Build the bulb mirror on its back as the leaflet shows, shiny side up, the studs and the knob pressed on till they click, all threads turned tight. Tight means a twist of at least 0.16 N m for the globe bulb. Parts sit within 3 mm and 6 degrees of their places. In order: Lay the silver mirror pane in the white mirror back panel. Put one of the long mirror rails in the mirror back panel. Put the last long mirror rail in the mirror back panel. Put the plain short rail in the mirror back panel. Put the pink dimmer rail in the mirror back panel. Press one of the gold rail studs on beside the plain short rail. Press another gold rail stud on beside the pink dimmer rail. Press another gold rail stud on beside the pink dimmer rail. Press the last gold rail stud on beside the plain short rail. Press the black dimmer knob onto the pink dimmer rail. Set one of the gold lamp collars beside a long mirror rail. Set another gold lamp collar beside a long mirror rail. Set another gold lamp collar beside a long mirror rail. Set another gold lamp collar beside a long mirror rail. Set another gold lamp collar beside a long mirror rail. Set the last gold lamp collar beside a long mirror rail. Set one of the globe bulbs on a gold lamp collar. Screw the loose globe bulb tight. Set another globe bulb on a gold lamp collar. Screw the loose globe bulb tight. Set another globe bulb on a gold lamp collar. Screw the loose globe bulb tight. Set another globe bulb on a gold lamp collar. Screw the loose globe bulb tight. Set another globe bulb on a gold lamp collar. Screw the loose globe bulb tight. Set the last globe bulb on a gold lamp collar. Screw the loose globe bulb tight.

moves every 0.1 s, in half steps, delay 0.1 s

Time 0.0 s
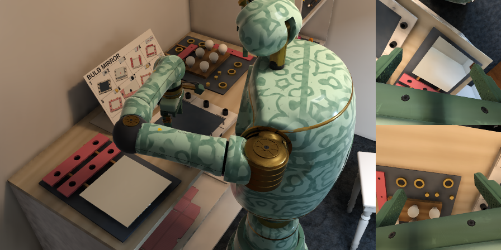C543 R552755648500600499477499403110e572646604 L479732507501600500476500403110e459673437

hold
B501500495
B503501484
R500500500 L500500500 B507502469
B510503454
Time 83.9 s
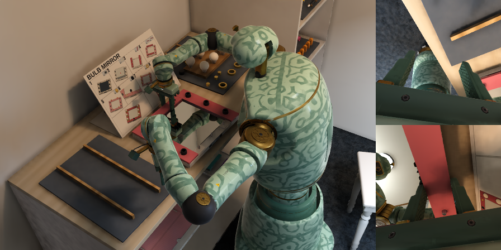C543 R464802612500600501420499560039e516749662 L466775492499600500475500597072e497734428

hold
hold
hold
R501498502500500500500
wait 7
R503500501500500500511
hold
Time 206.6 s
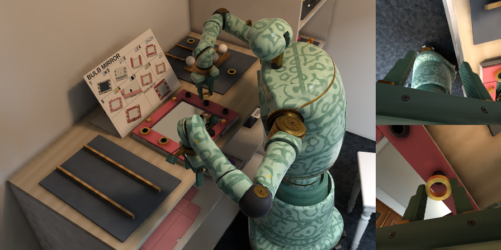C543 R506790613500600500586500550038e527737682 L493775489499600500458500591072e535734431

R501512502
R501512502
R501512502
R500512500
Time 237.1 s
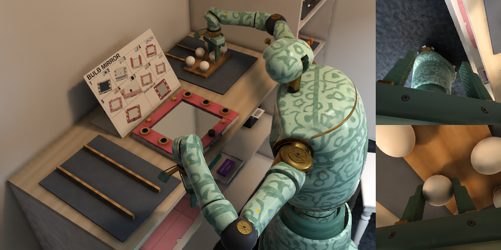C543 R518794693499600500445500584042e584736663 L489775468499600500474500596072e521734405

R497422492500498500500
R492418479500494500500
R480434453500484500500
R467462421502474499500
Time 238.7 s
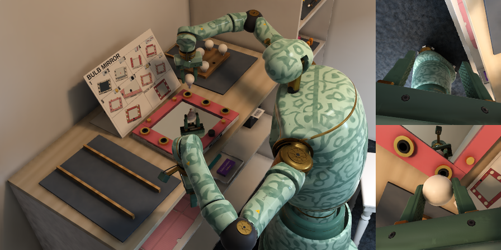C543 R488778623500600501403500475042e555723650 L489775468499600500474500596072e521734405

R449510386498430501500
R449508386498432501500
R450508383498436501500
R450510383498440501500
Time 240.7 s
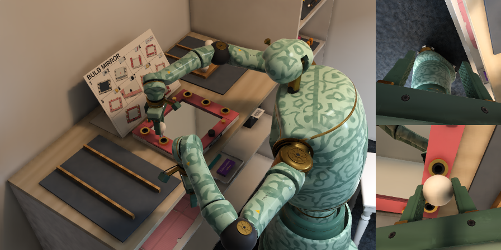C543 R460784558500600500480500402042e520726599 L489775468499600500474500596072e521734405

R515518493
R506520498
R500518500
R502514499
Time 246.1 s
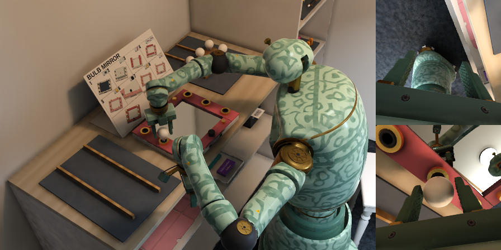C543 R462790556500600500592500540052e519738601 L489775468499600500474500596072e521734405

R502498499498378501500
R500496500497378502500
R500498500497378502500
R500498500499378503500
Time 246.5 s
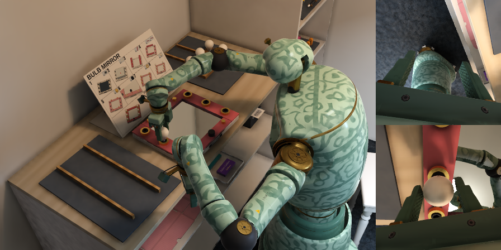C543 R462790556500600500526500597052e519735601 L489775468499600500474500596072e521734405

R502498499499380503500
R502498499498380501500
R501498502498380501500
R500496500498378501500
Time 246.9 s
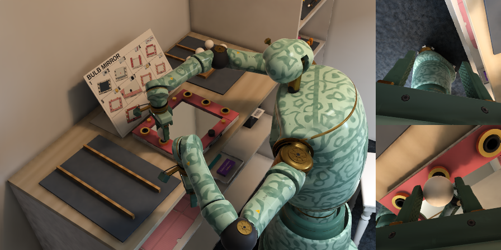C543 R462790556500600500441500581052e519732601 L489775468499600500474500596072e521734405

R502498499498378501500
R502498499499378503500e501498502
R501498502499378503500
R501498502498378501500
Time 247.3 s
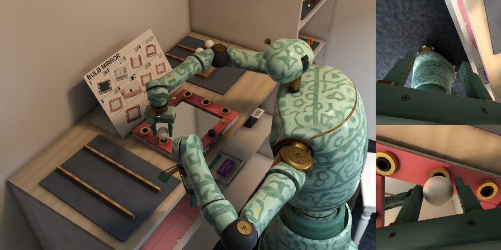C543 R462790556500600500400500504052e519730600 L489775468499600500474500596072e521734405

R500498500498388501500
R502498499498430501500
R500498500500474500500
R500498500500496500500
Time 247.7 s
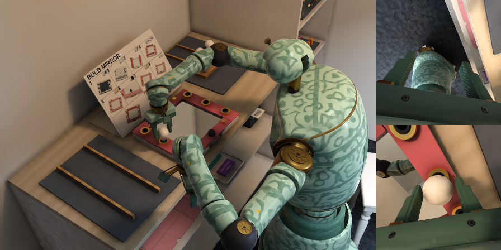C543 R462790556500600500419500442052e520729600 L489775468499600500474500596072e521734405

hold
R503500501500504500460
R503500501500518500460
R502498499500538500460
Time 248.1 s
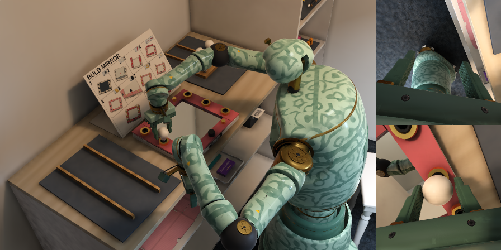C543 R462790556500600500417500444043e520729600 L489775468499600500474500596072e521734405

R500498500502572499490
R500498500502602499490
R500500500501618497490
R500500500501622497500
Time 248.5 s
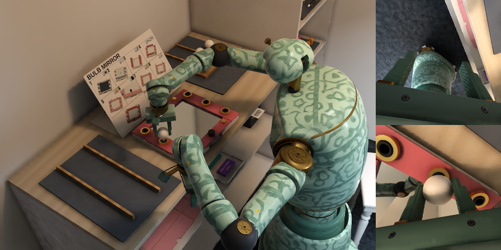C543 R462790556499600500400499500042e520730601 L490775468499600500474500596072e521734405

R500500500501622497500
R500500500500624496500
R500500500500622496500e497518499
R500500500498620497500
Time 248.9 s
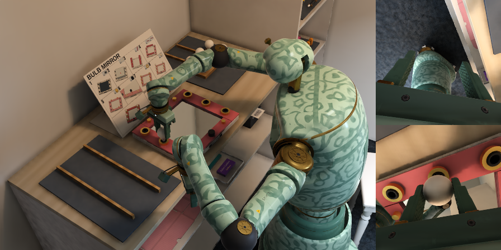C543 R462790556499600501437499578042e519731601 L490775468499600500474500596072e521734405

R500500500498622497500
R500500500499622498500
R500500500499622498500
R500500500499622498500
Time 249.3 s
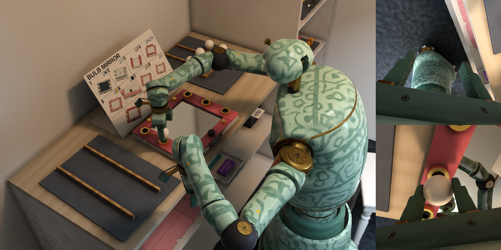C543 R462790556500600501521499598042e519734601 L490775468499600500474500596072e521734405

R500500500499622498500
R501500502502622499500
R501500502502620499500e500520500
R501500502501620497500
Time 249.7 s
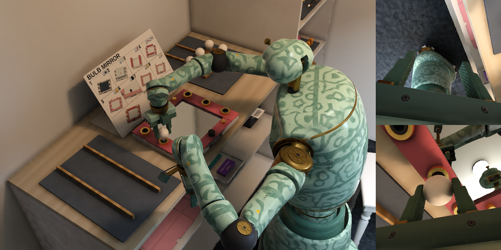C543 R462790556499600500590501544042e519737602 L489775468499600500474500596072e521734405

R501500502501622497500
R501502502502622496500
R501502502501622494500
R503502501500614496500
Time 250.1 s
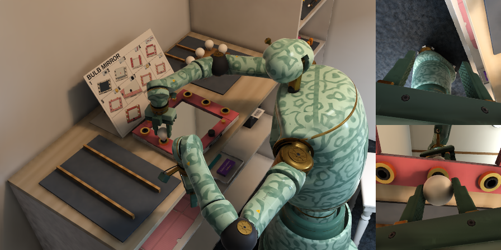C543 R462790556498600501590502457042e519741602 L490775468499600500474500596072e521734405

R503502501500572496500
R503502501498528497500
hold
hold
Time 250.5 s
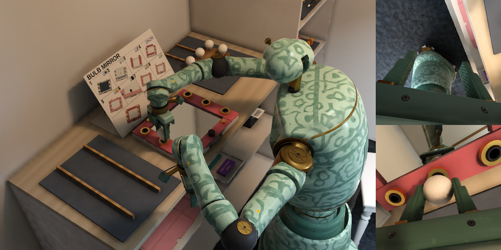C543 R462790556499600501563502423042e519742601 L490775468499600500474500596072e521734405

R500500500500500500500
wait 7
R500500500500498500510
R503500501498482497500
R503500501496460498500
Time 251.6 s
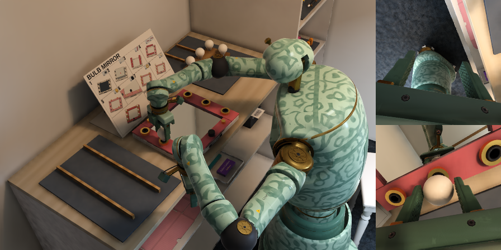C543 R462790556499600501565501424052e519742601 L490775468499600500474500596072e521734405

R503498501497426499500
R503498501498396501500
R500498500499384503500
R500498500499380503500
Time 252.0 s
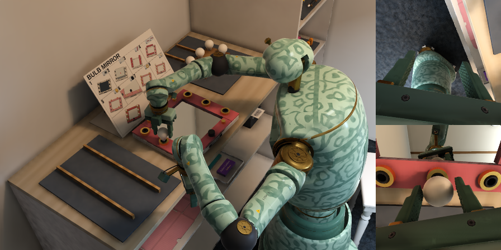C543 R462790556500600500597500475052e519740601 L489775468499600500474500596072e521734405

R502498499498380501500
R502496499498380501500
R500498500498378501500
R500498500498378501500
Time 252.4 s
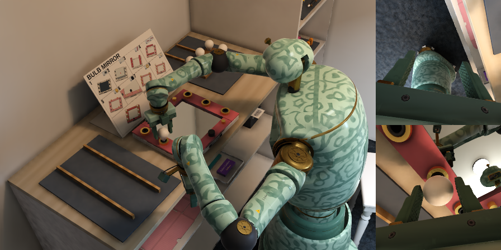C543 R462790556500600500580500560052e519736601 L489775468499600500474500596072e521734405

R500498500498380504500
R500498500498378504500
R501496502498380501500
R502498499498380501500
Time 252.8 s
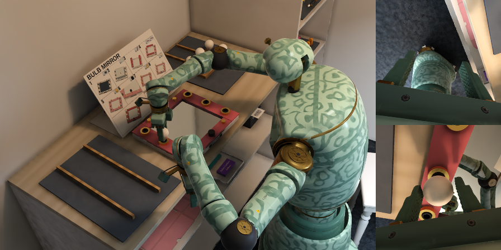C543 R462790556500600500504500600052e519733601 L489775468499600500474500596072e521734405

R502498499499378503500
R500498500499378503500
R501498502498378501500
R502498499498380501500
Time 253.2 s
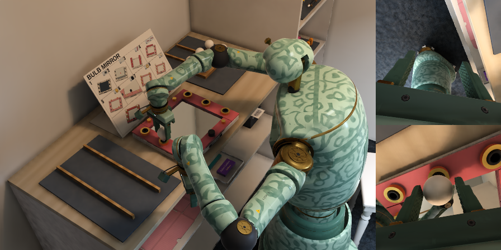C543 R462790556500600500424500565052e519731601 L490775468499600500474500596072e521734405

R500498500498378501500
R502496499498378501500
R500498500499380503500
R502498499499388503500
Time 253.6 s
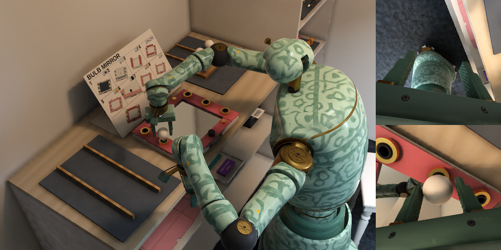C543 R462790556500600500402500481052e520729600 L489775468499600500474500596072e521734405

R503498501500430500500
R501498502500474500500
hold
hold
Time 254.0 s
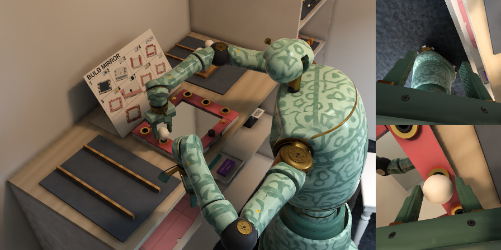C543 R462790556500600500419500441052e520728600 L489775468499600500474500596072e521734405

R502498499
hold
R502500499500510500460
R502500499500526500460e499510503
R502500499500554500460
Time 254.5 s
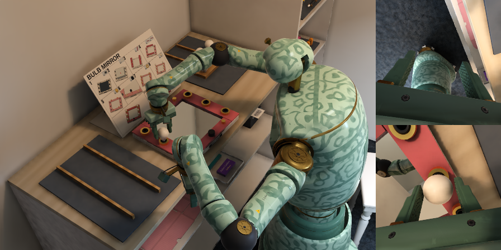C543 R462790556500600500416500446043e520728600 L489775468499600500474500596072e521734405

R500500500501590497490
R500500500501612497490
R500500500501620497490
R500500500501622497500
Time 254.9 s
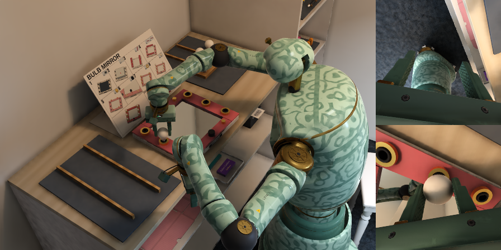C543 R462790556499600500401499510042e520730601 L490775468499600500474500596072e521734405

R500500500501622497500
R500500500500622496500
R500500500500620496500
R500500500498622497500
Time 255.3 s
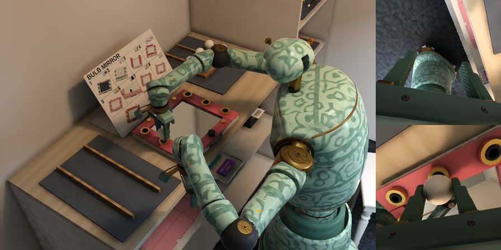C543 R462790556499600501446499584042e519731601 L490775468499600500474500596072e521734405

R500500500498622497500e498520504
R500500500499620498500
R500500500499620498500
R500500500499622498500
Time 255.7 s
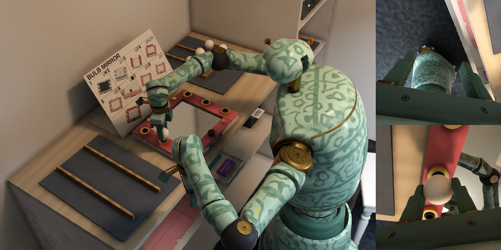C543 R462790556500600501532499595042e519734601 L489775468499600500474500596072e521734405

R501500502499622498500
R501500502502622499500
R501500502502624499500
R501500502501620497500
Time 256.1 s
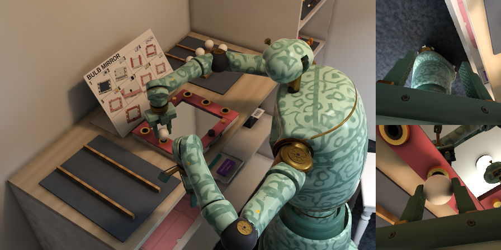C543 R462790556499600500594501533042e519737602 L489775468499600500474500596072e521734404

R501502502502620496500
R501502502502620496500e498522494
R501502502501622494500
R503502501500594496500
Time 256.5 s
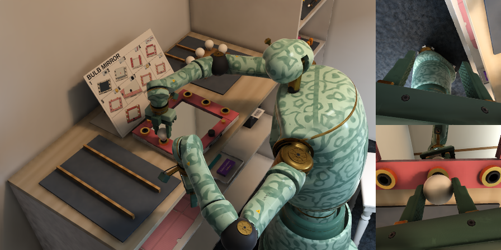C543 R462790556499600501585502447042e519740602 L490775468499600500474500596072e521734405

R503502501498548497500
hold
hold
R503502501498484497510
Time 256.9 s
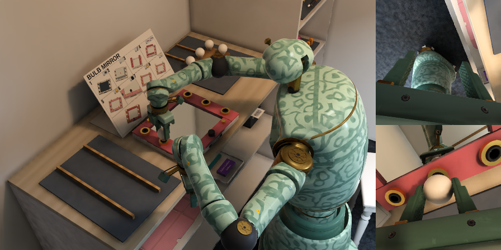C543 R462790556499600501564502423042e519742601 L490775468499600500474500596072e521734405

R503500501498462497500
R503498501497428499500
R502498499498398501500
R500498500498386501500
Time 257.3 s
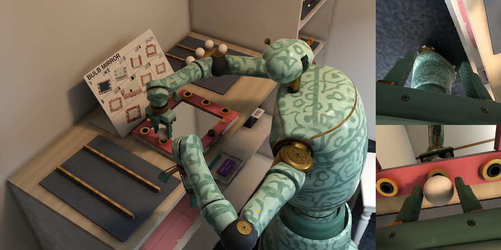C543 R462790556500600500588500453052e519741602 L489775468499600500474500596072e521734405

R500498500498384501500
R500498500498382501500
R502496499498382501500
R502498499498384501500
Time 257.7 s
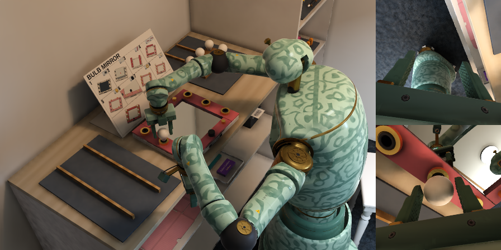C543 R462790556500600500593500537052e519737601 L489775468499600500474500596072e521734405

R500498500498384501500
R500498500498384501500
R502498499498384504500
R503498501498384504500
